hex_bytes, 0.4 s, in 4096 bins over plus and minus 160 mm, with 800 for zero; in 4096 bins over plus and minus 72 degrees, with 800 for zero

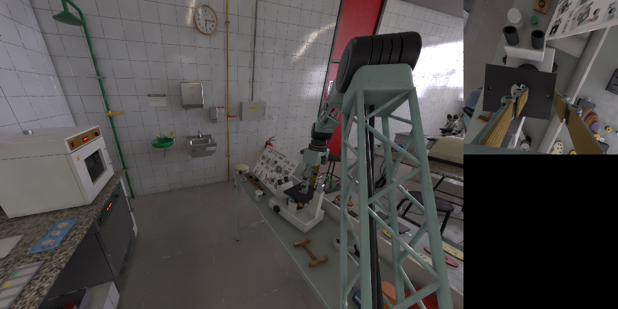R 463 519 794, -1 100 0, 83 1 56, 66. Base. Camera 713, 0 37 93, 100 0 0

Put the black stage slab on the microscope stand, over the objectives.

815802861800800800B5B800800800
